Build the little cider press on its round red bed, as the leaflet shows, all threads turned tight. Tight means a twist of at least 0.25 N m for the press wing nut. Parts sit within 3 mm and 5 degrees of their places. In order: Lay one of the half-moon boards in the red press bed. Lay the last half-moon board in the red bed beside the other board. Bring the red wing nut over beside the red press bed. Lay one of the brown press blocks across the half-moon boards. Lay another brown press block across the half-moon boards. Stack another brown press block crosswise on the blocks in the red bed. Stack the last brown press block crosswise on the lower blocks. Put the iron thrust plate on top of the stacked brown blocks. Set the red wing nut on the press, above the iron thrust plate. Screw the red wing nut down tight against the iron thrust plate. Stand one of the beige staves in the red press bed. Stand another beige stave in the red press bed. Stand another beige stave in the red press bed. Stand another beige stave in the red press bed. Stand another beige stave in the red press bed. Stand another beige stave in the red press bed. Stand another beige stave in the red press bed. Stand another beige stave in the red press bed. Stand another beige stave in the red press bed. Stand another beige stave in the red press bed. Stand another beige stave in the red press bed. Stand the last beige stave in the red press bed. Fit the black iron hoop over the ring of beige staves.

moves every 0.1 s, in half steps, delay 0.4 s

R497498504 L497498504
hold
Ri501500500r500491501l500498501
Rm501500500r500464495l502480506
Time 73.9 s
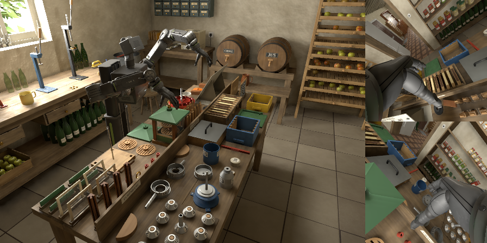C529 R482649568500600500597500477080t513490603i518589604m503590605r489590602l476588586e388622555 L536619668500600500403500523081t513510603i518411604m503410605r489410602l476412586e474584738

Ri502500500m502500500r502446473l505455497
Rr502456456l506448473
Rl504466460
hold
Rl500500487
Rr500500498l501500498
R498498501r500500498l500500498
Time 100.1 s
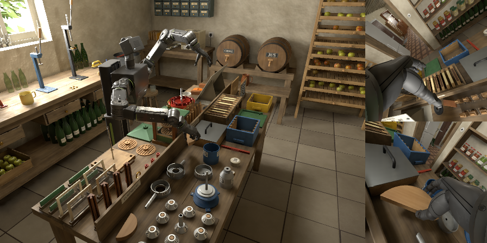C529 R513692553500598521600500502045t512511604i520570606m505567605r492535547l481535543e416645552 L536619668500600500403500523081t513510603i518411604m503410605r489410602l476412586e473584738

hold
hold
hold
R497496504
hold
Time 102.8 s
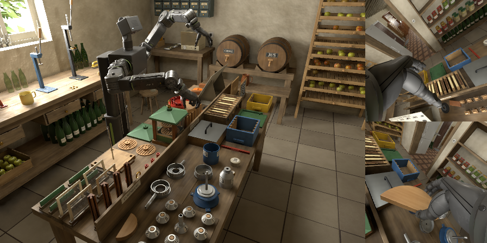C529 R512642553499598521600500502045t512511604i520570606m505567605r492535547l481535543e415608552 L536586668500600500403500523081t513510603i518411604m503410605r489410602l476412586e473553738

hold
L497496504
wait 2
B499504499
B497512496
B494523492
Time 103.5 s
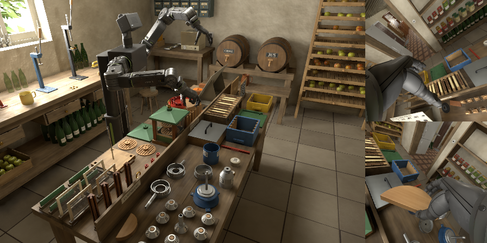C529 R512640553499598521600500502045t512511604i520570606m505567605r492535547l481535543e415604552 L536583668500600500403500523081t513510603i518411604m503410605r489410602l476412586e473548738

B491532489
B489541487
B488549484
B486555482
B485560480
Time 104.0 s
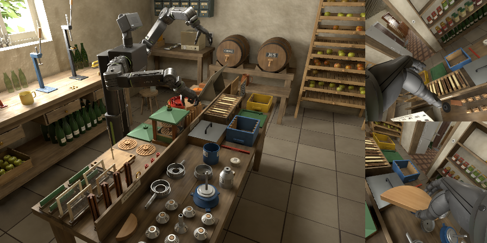C529 R510640556500598521600500501045t512511604i520570606m505567605r492535547l481535543e414604556 L536584671500600501403499524081t513510603i518411604m503410605r489410602l476412586e474548743

B484564478
B484567477
B483568478
B483568478
B484566478
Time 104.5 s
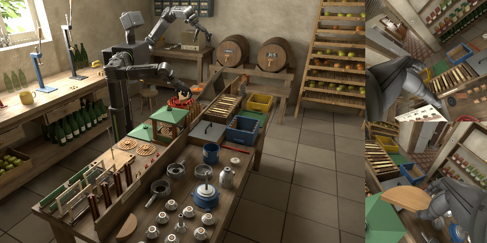C529 R501640580501598521600500494045t512511604i520570606m505567605r492535547l481535543e406604583 L535583692500600500405500531081t513510603i518411604m503410605r489410602l476412586e477548765

B485562479
B486557481
B487551483
B488544485
B490536488
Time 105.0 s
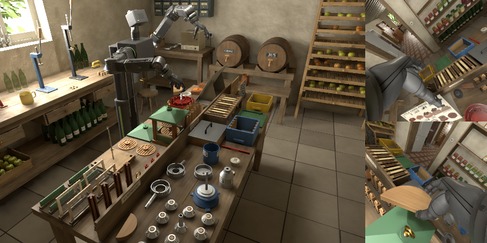C529 R493639609503598521599500486045t512511604i520570606m505567605r492535547l481535543e398604619 L535583718500600500408500538081t513510603i518411604m503410605r489410602l476412586e484548795

R496498498 B493527491
B496517494
B498508497
hold
hold
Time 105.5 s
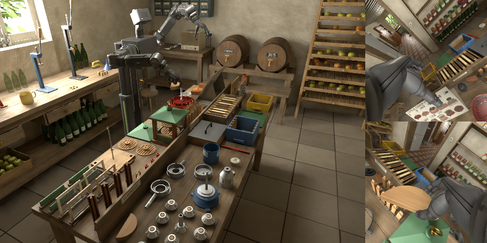C529 R489639629504598520598500481045t512511604i520570606m505567605r492535547l481535543e394604646 L537583736500600500410500543081t513510603i518411604m503410605r489410602l476412586e491548816

hold
hold
hold
hold
hold
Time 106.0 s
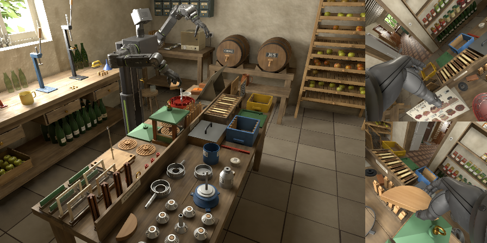C529 R488640630504598521598500480045t512511604i520570606m505567605r492535547l481535543e394604651 L537583736500600500410500544081t513510603i518411604m503410605r489410602l476412586e492548820

hold
hold
hold
hold
hold
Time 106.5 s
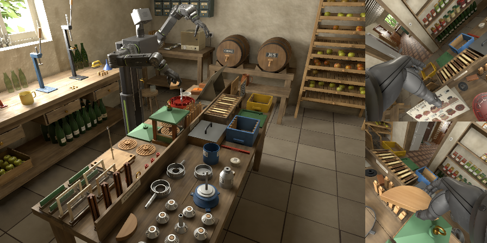C529 R488639630504598520598500480045t512511604i520570606m505567605r492535547l481535543e394604651 L537583737500600500410500544081t513510603i518411604m503410605r489410602l476412586e492548820

hold
hold
Lr500501500
Li501500500r500515501l500505502
Ri498486498m501490498r499501499 Li502500500m501500500r500540492l502528506
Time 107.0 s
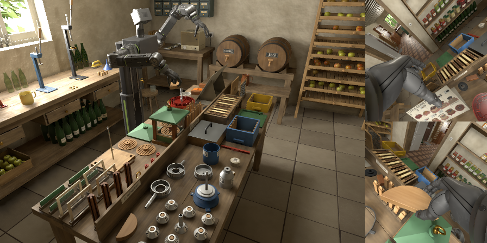C529 R488639630504598521598500480045t512511604i520570606m505567605r492535547l481535543e394604651 L537583737500600500410500544081t513510603i518411604m503410605r489410602l476412586e492548820

Lm502500500r502553468l506550491
Lr502539454l506549467
Ll502527462
Ll501506474
Ll501499489
R498498504 L498500504t500498501i500505501m500502500r500500498
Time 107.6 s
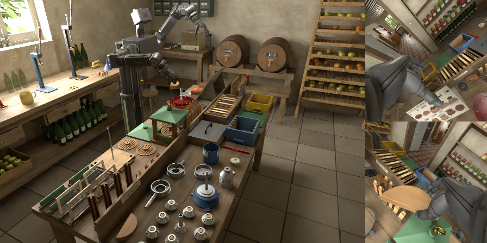C529 R488639630504598521598500480045t512510604i519570605m505567605r491536547l481535543e394604651 L537583737500600500410500544081t513510603i519411604m504410605r490449594l480440591e492548820

R500504516500502500500 L496512511500504500500t500493501i500508501m500508500l501500497
R504514531500504500500 L495528518500510500500t500489501m500512500
R509532559500506500500 L492558534500518500500t500493501i500505500m500505500
R515548583500510500500 L490586549500528500500t500495500i500504500m500505500
R519562603501512499500 L488610562500534500500t500489501i500506501m500505500r500500499e547554586
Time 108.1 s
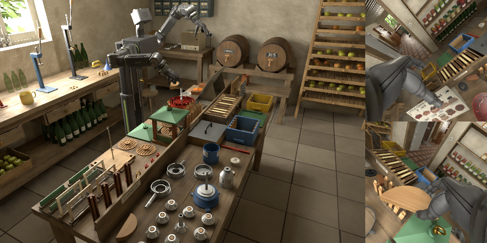C529 R488639630504598521598500480045t512510604i519570605m506567605r491536547l481535543e394604651 L537583737500600500410500544081t513510603i520412605m505411605r491466556l482468551e492548820

R521572617501514499500 L486624569499540501500t500499500i500501500m500502500r501500500e550566592
R522574625501514499500 L484632570499542501500t500490500i500506500m500505500
R524576626501514499500 L483634568499542501500t500504499i500499499m500499500
R522576627503514500500 L482634567500542500500e542592586
R522576627504514499500 L482634570500542500500r499500500
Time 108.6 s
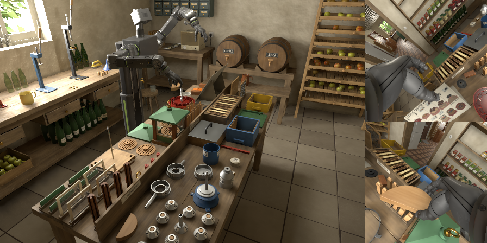C529 R490646640505598520597500475045t512510604i519570605m506567605r491536547l481535543e392605651 L536595743500600501417500555064t513498605i520422606m505422605r491466555l482468550e496552830

R522578627504514499500 L482634570500542500500
R522578627503514497500e572524503 L483634571500542500500e522612579
R524578626501516499500 L484634570500542500500
R524576626501516499500 L484634570499542501500e506616570
R524576626501516499500 L484634570500542500500e496606565
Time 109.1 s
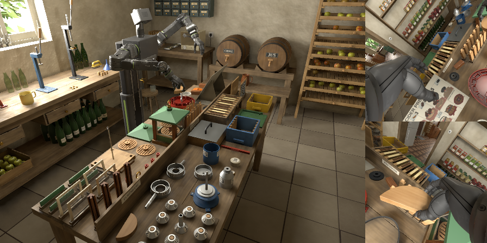C529 R495661664507598520594501466045t512510604i519570605m506567605r491536547l481535543e396608651 L534621755500600500435500576062t513498604i520423605m505423605r492466555l483468550e505568848

R522576625503514497500 L483634568500542500500e489600557
R522576625503514497500 L483634568500542500500e484588551
R522576625501516499500 L483634568500542500500
R522576625501516499500 L485630567500542500500
R521576623501516499500 L485624564500540500500e486562526
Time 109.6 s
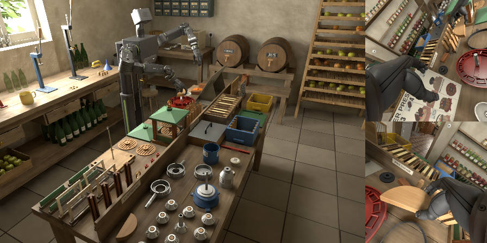C529 R500677688509598520590501456045t512510604i519570605m506567605r491536547l481535543e411615652 L531647769500600500459500591064t513499604i520423605m505423605r491466555l482468550e507589862

R514572613501514499500 L485604553500534500500
R506564597501510499500e566564562 L488578540500526500500
R497550569501508499500e544546547 L491546524
R490534543 L495522512
R490518522 L496508504
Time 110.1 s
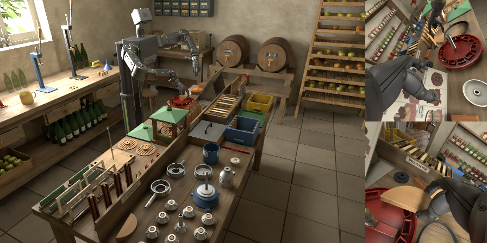C529 R505692712511597520585501447045t512510604i519570605m506567605r491536547l481535543e431628661 L528673781500600500486500599064t513499604i520423605m505423605r491466555l482468550e504604871

hold
hold
hold
R497500500t503524495i499487499
hold
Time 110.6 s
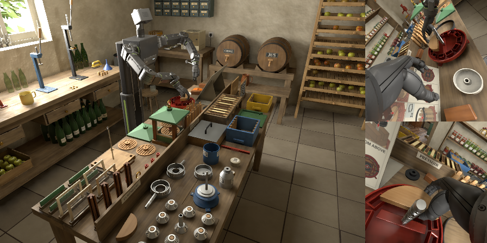C529 R505702725513597520582501443045t512510604i519570605m506567605r491536547l481535543e439638669 L527683787500600499497501600064t513499604i520423605m505423605r491466555l482468550e503609873

hold
hold
R497498497 L496498498
R496500496 L495496497
hold
R496500496
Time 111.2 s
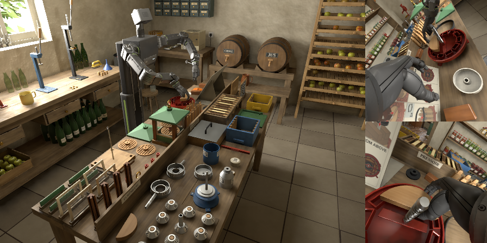C529 R505703726513597520582501443045t513511604i519571606m506567605r491536547l481535543e439638670 L527683787500600500497500600064t513499604i520423605m505423605r491466555l482468550e503609873

hold
hold
hold
R497500500
R496504501499500499500
R493510501
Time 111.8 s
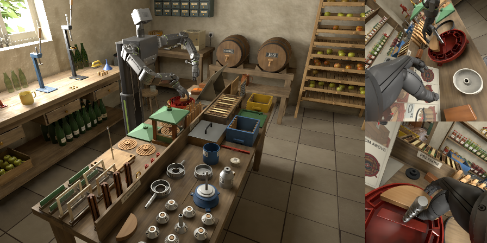C529 R505703725513597520582501443045t513511604i519571606m506567605r491536547l481535543e439638669 L527683787500600500498500600064t513499604i520423605m505423605r491466555l482468550e503609872

R493514501497500500500
R493516501
R496518501
R496518501
R497518500497500500500
R496514498
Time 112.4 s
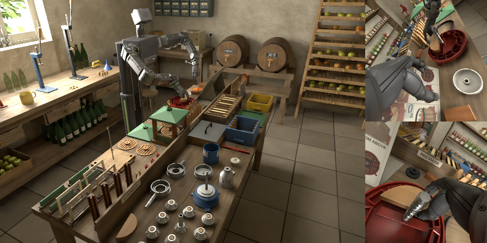C529 R504704725513597519582500443045t513511604i519571606m506567605r491536547l481535543e439639670 L527683787500600500498500600064t513499604i520423605m505423605r491466555l482468550e503609872

R497510497
R497506497
R497504497
hold
hold
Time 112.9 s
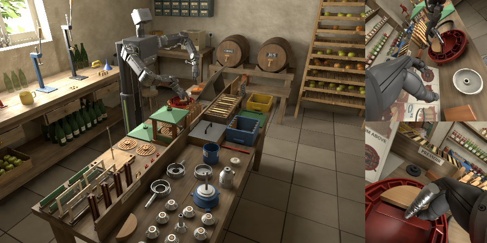C529 R504708725513598518582500443045t513511604i519571606m506567605r491536547l481535543e439641671 L527683787500600500497500600064t513499604i520423605m505423605r491466555l482468550e503609872

Rt501523495m499489497
hold
R499498499
hold
Rt500518497i500490499m500492498 L496496498
Rt500506500i500497500m500497500 L495486497500494500500
Rt500499500i500501500m500501500 L496468493500488500500
Rt500499500i500502500m500502500 L495442488500476500500
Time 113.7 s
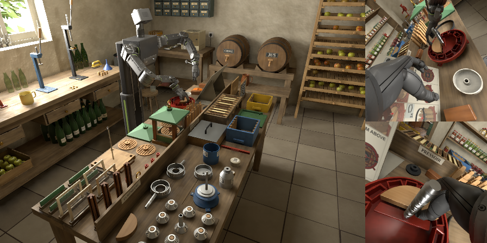C529 R504709725513598518582499443045t513511604i519570606m505567605r491536547l481535543e439641671 L527683787500600500497500600064t513499604i520423605m505423605r491466555l482468550e503609872

Rt500499500i500502500m500502500 L497416481500464500500
Rt500498500i500503500m500503500 L493394477500454500500
R497498500t500493500i500507500m500507500r500499503l501498502 L495382473499450499500
R497492500i500505500l501497503 L493376471499448499500
R497480500t500496500i500502500r500498506l500499503 L495374473500446500500
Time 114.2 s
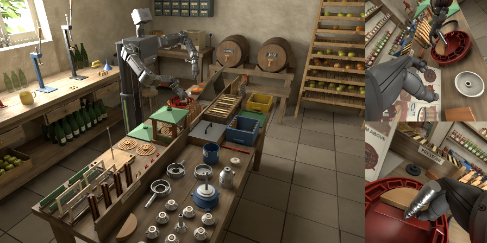C529 R504709725513598518582499443049t513509604i519572606m505568605r491536547l481535543e439641671 L527678786499600500490500600064t513499604i520423605m505423605r491466555l482468550e502608873

R496460496500498500500i500499500r500499503l500499502e502474487 L495378473500446500500e511454482
R492438488499496501500t500498500i501500500m500503500l500500502e499458477 L494384476500450500500
R484416476497488503500r500500502l500501503e487440464 L494404478500458500500
R475398463494482505500t500499500i500501500l500501503e472422450 L494428484500468500500
R466386450491474505500l501500501 L494456490
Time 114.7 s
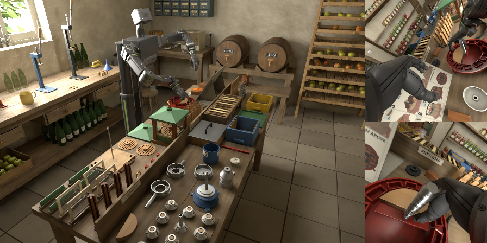C529 R504707725513598518582499443061t513502604i520577606m505575605r491534551l482533546e439641671 L526655781500600500458500591064t513499604i520423605m505423605r491466555l482468550e500603875

R461378441490470506500r500500502l501500501
R459374435490466506500 L496490498
R457372434488464505500l500500501e414402448
R457370434488464505500l500499501e406404455
R456370432488464505500e402410464 Le501500499
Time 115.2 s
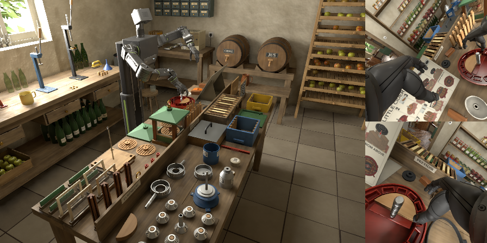C529 R501690719509598515587499451064t513501604i520578606m505578605r491534554l482534549e435630664 L526640777500600500438500578064t513499604i520423605m505423605r491466555l482468550e502595871

R456370432487464503500e397422474
R456370432487464503500e395432481
R459372435487464503500
R460380439489466502500
R466402450490472501500
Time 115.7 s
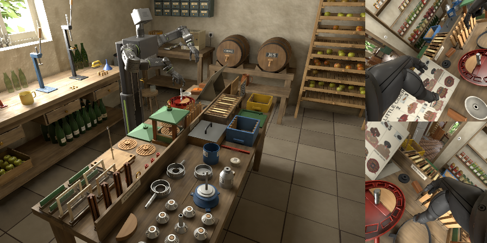C529 R493666706503600509596500473064t513501604i520578606m505578605r491534555l482533550e419611654 L526639777500600500437500578064t513499604i520423605m505423605r491466555l482468550e503594871

R475426463493480501500
R483454478496488501500
hold
hold
hold
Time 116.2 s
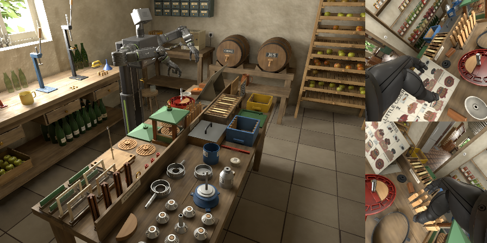C529 R485644694501600501600499494064t513501604i520578606m505578605r491534555l482533550e400601651 L525639777500600500437500578064t513499604i520423605m505423605r491466555l482468550e503595871

hold
hold
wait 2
R500500503 L500500503
hold
hold
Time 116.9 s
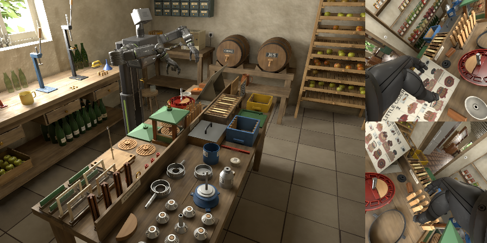C529 R484639691500600500600500498064t513501604i520578606m505578605r491534555l482533550e397600651 L526639777500600500437500578064t513499604i520423605m505423605r491466555l482468550e503595871

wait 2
B500499500
B500497500
B500494500
B499490500
B499486500
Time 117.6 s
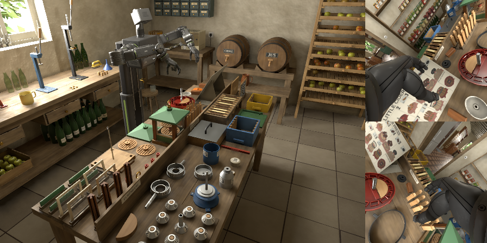C529 R484640692500600500600500498064t513501604i520578606m505578605r491534555l482533550e397600651 L526639777500600500437500578064t513499604i520423605m505423605r491466555l482468550e503595871

B499482500
B499479500
B498476500
B498473500
B498469500
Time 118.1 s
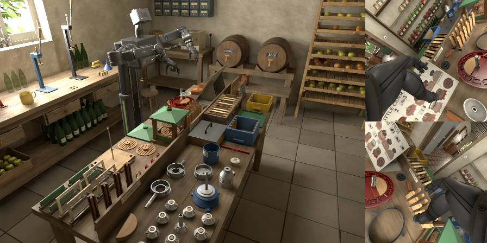C529 R482639688500600500600500498064t513501604i520578606m505578605r491534555l482533550e395600648 L524640773500600500437500578064t513499604i520423605m505423605r491466555l482468550e500595867

B498466500
B498463500
B497460500
B497457500
B497454500
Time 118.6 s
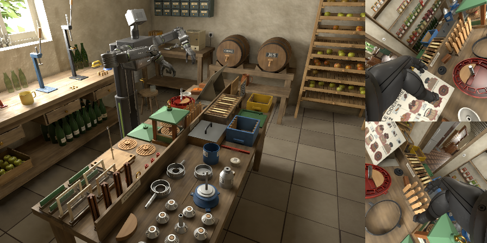C529 R475639675500600500600500498064t513501604i520578606m505578605r491534555l482533550e388600636 L516640761500600500437500578064t513499604i520423605m505423605r491466555l482468550e494595856

B497452500
B497449500
B497446499
B497444499
B496442500
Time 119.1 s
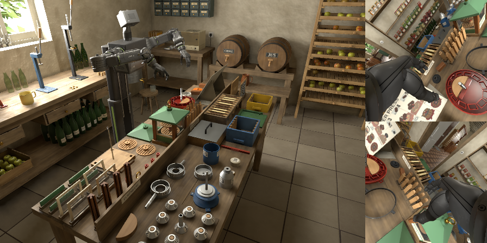C529 R463639656500600500600500498064t513501604i520578606m505578605r491534555l482533550e377600617 L505639741500600500437500578064t513499604i520423605m505423605r491466555l482468550e483595837

B496440500
B496437500
B496436500
B496434500
B496433500
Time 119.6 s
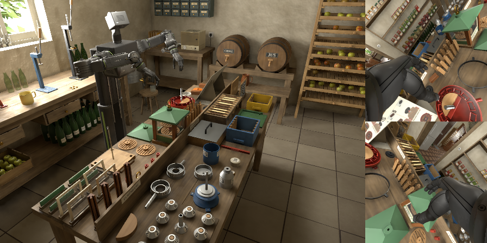C529 R449640630500600500600500498064t513501604i520578606m505578605r491534555l482533550e363600592 L490640715500600500437500578064t513499604i520423605m505423605r491466555l482468550e469595812

B496431500
B495430500
B495429500
B495429500
B496428500
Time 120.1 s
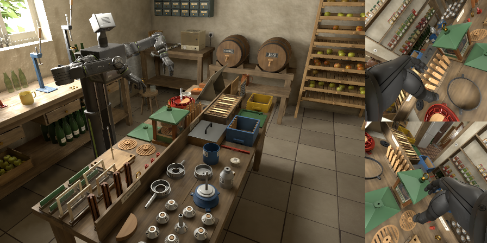C529 R431640599500600500600500498064t513501604i520578606m505578605r491534555l482533550e345600562 L473639685500600500437500578064t513499604i520423605m505423605r491466555l482468550e451595782

B496427499
B495427499
B495427500
B495427500
B496427500
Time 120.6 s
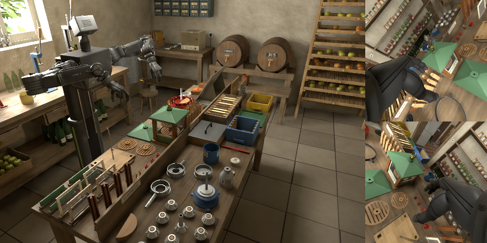C529 R412639567500600500600500498064t513501604i520578606m505578605r491534555l482533550e326600530 L453639652500600500437500578064t513499604i520423605m505423605r491466555l482468550e432595749

B496427500
B496428500
B495429500
B495430500
B495430500
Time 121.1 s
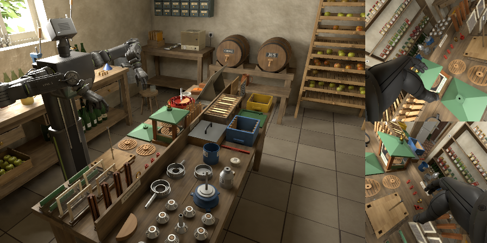C529 R392639533500600500600500498064t513501604i520578606m505578605r491534555l482533550e307600496 L434639618500600500437500578064t513499604i520423605m505423605r491466555l482468550e413595715

B496432500
B496433500
B496435500
B496436500
B496438499
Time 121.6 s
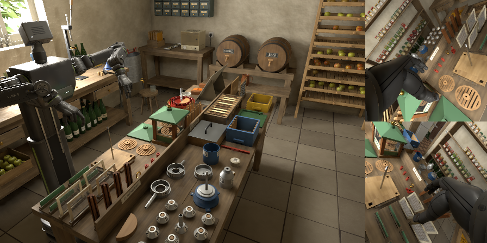C529 R373640500500600500600500498064t513501604i520578606m505578605r491534555l482533550e288600463 L415639586500600500438500578064t513499604i520423605m505423605r491466555l482468550e394595682

B496440499
B496443500
B497445500
B497447500
R500498503 B497449500
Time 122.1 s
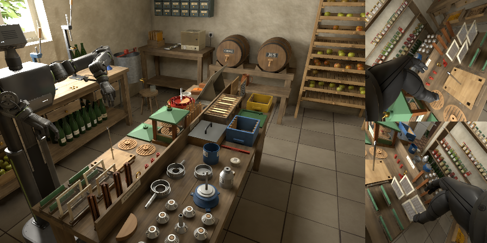C529 R356640470500600500600500498064t513501604i520578606m505578605r491534555l482533550e270600433 L398639556500600500438500578064t513499604i520423605m505423605r491466555l482468550e377595652

B497452500
B497455500
B497458500
B497461500
B498464500
